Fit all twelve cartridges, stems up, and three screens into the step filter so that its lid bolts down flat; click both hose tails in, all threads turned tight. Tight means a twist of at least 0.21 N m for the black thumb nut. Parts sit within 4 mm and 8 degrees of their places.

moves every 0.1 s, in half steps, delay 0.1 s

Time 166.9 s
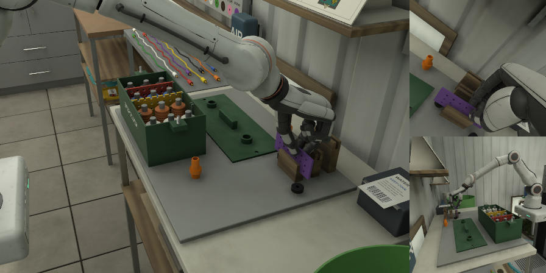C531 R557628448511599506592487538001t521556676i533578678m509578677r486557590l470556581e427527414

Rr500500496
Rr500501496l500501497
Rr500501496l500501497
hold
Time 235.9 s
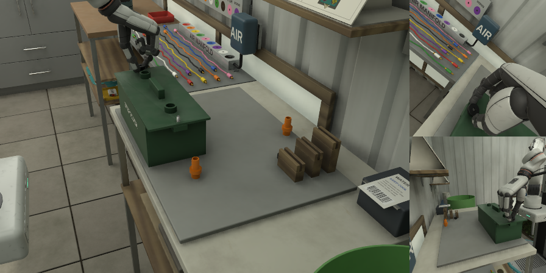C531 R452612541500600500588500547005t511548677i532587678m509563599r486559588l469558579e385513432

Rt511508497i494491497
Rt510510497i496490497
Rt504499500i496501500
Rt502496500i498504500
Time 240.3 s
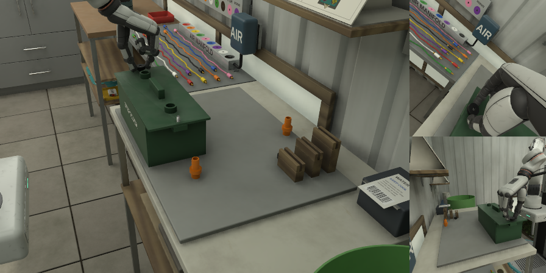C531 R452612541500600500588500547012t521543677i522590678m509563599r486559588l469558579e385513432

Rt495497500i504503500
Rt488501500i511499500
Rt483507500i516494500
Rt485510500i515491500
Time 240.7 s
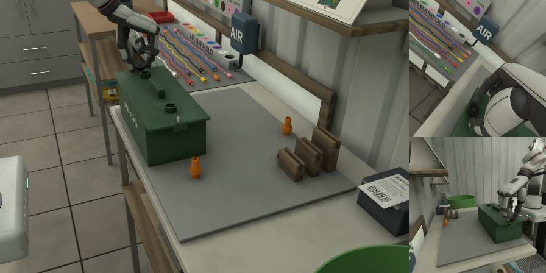C531 R452612541500600500588500547016t512541677i531592678m509563599r486559588l469558579e384513432

Rt493510499i507491499
Rt503510499i499490498
Rt508511499i494489498
Rt510507500i494491498
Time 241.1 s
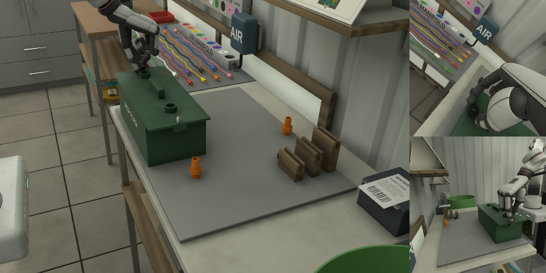C531 R452612541500600500588500547000t504553676i540582678m509563599r486559588l469558579e384513432

Rt508505500
Rt509504499i495493497
Rt510504499i493494497
Rt511504498i492494496
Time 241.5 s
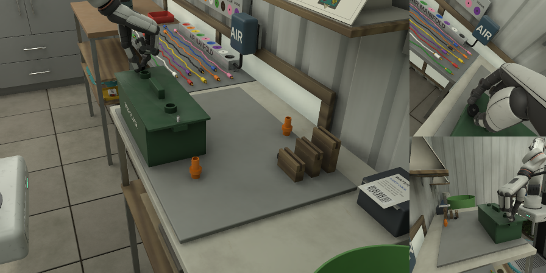C531 R452612541500600500588500547000t506552676i537583679m509563599r486559588l469558579e385513432

Rt512505498i492493497
Rt513507498i493492497
Rt512508497i493491497
Rt511510497i495490497
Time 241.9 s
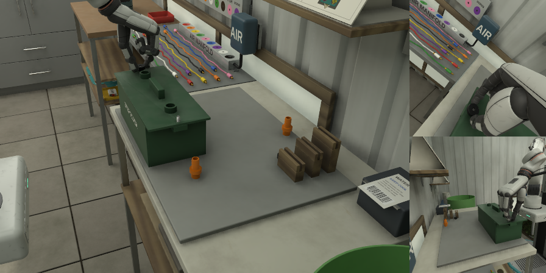C531 R452612541500600500588500547009t515546677i527588679m509563599r486559588l469558579e385513432

Rt505499500i496501500
Rt502497500i498503500
Rt501495500i499505500
Rt499496500i502503500
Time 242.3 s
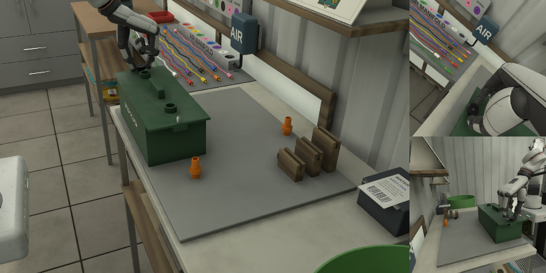C531 R452612541500600500588500547014t520542677i522591678m509563599r486559588l469558579e384513432

Rt492499500i509501500
Rt484505500i515496500
Rt483509500i516492500
Rt489510499i510491499
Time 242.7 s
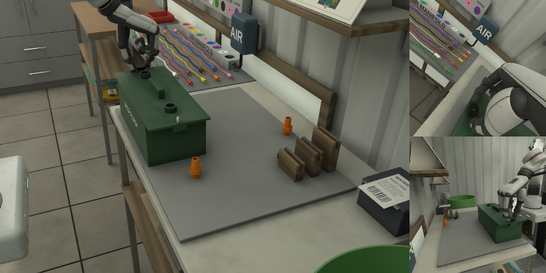C531 R452612541500600500588500547013t508542677i535591679m509563599r486559588l469558579e384513432

Rt499510499i502491498
Rt506511499i495490498
Rt509511499i493488497
Rt509505500i495491498
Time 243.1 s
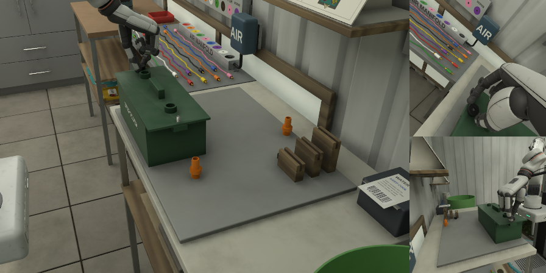C531 R452612541500600500588500547000t504553676i539583678m509563599r486559588l469558579e385513432

Rt509504500i495492498
Rt510504499i494492497
Rt511504498i493492496
Rt512505498i492492496
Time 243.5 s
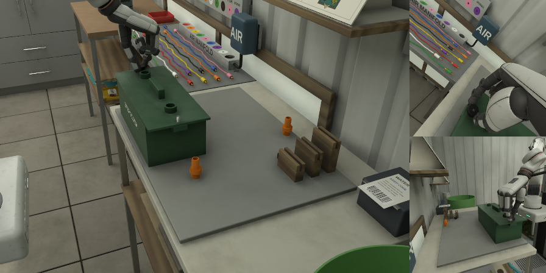C531 R452612541500600500588500547002t507551677i536585679m509563599r486559588l469558579e385513432

Rt512506497i492491496
Rt512508497i493491496
Rt511509497i495490497
Ri497489497
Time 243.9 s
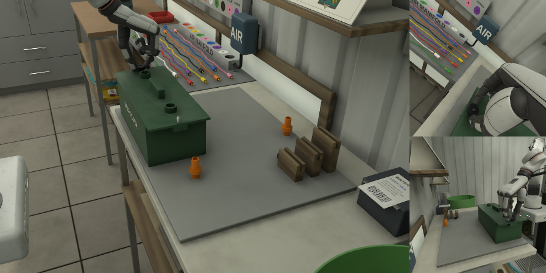C531 R452612541500600500588500547009t517546676i525589678m509563599r486559588l469558579e385513432

Rt503498500i497501500
Rt501495500i498504500
Rt500495500i500505500
Rt494497500i506503500
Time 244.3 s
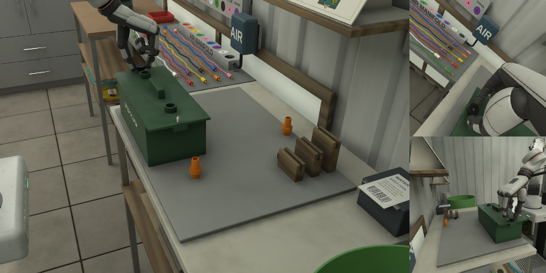C531 R452612541500600500588500547014t521542676i522591678m509563599r486559588l469558579e384513432

Rt487502500i513498500
Rt482507500i516493500
Rt485509500i513491500
Rt495510499i505491499
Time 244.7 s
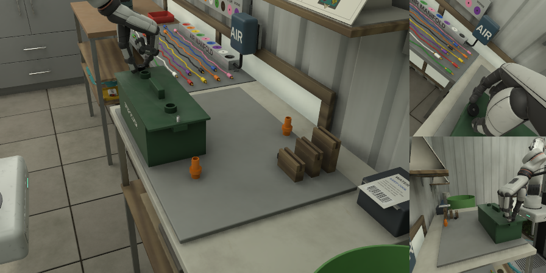C531 R452612541500600500588500547011t504544677i538589678m509563599r486559588l469558579e384513432

Rt504511499i498490498
Rt509511499i494489497
Rt509506500i494491498
Rt509504500i495493498
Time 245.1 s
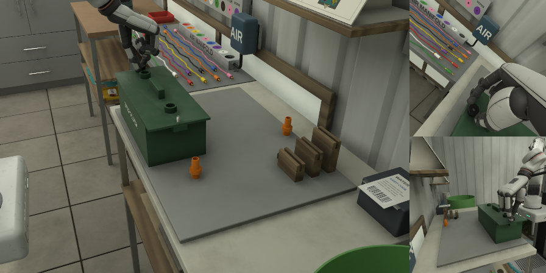C531 R452612541500600500588500547000t504554676i539582678m509563599r486559588l469558579e385513432

Ri495493497
Rt510504499i494493497
Rt512504498i493493496
Rt513505498i492493497
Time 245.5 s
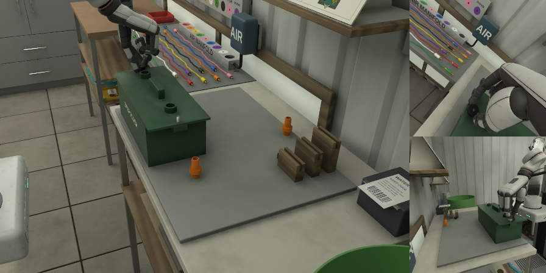C531 R452612541500600500588500547003t508550677i535585679m509563599r486559588l469558579e385513432

Rt513506497i492492496
Rt512508497i493491497
Rt510510497i495490497
Rt504499500i496501500
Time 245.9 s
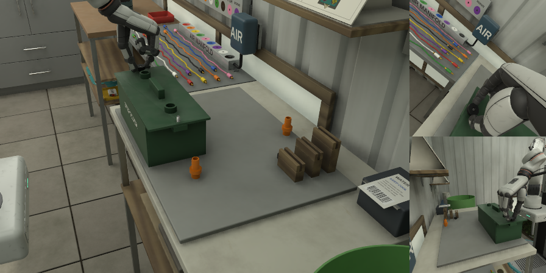C531 R452612541500600500588500547010t518545676i524589678m509563599r486559588l469558579e385513432

Rt502496500i499504500
Rt501495500i500505500
Rt498497500i504503500
Rt490500500i510500500
